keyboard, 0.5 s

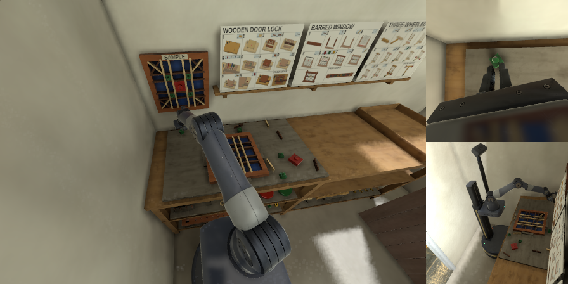R -214 671 738, -25 84 48, 91 3 42, 12. Base. Head -8 48. Camera 769, 0 74 67, 100 0 0

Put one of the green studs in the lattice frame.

> a9 f16 w13 i1 q3 l1 z16
